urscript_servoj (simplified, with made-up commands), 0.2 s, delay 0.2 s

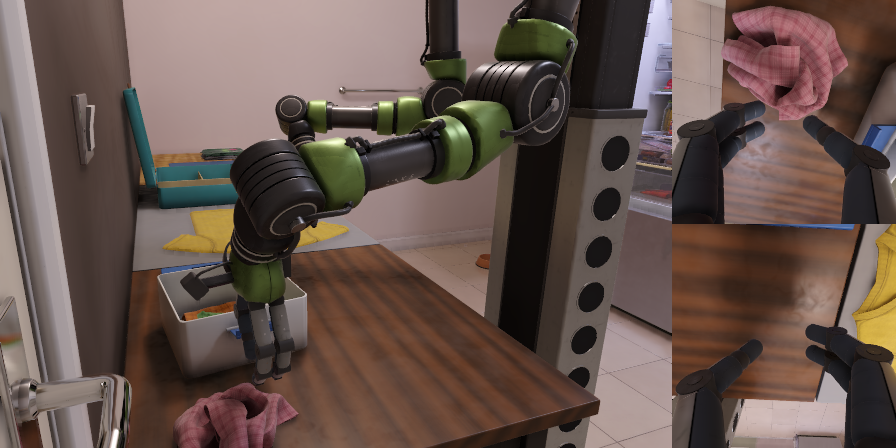R joints 22 -13 103 35 -111 64, 342 -263 122, 0 0 -100, 19 -98 0, 42, tips 0 -30 146, 12 29 147, -12 29 147. L joints 14 14 69 40 -87 84, 546 264 100, 0 0 -100, 19 -98 0, 37, tips 0 28 145, 12 -26 146, -12 -26 146. Torso joints 793. Base. Camera 627 792 425, -31 -91 -28, -95 32 1
right: servoj([0.3884, -0.2232, 1.8031, 0.6129, -1.9400, 1.1086])
right: rq_move(170)
right: set_thumb([0.000, -0.030, 0.146])
right: set_index([0.012, 0.029, 0.147])
right: set_middle([-0.012, 0.029, 0.147])
left: servoj([0.2419, 0.2485, 1.2091, 0.6939, -1.5144, 1.4619])
left: rq_move(180)
left: set_thumb([0.000, 0.028, 0.145])
left: set_index([0.012, -0.026, 0.146])
left: set_middle([-0.012, -0.026, 0.146])
set_torso([0.793])
set_base([0.000, 0.000, 0.0000])

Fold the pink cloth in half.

right: rq_move(169)
right: set_thumb([0.000, -0.031, 0.146])
right: set_middle([-0.012, 0.030, 0.147])
left: servoj([0.2722, 0.2605, 1.1818, 0.7008, -1.5235, 1.4288])
left: set_thumb([0.000, 0.028, 0.146])
left: set_index([0.012, -0.027, 0.147])
set_base([0.000, 0.000, 0.0001])
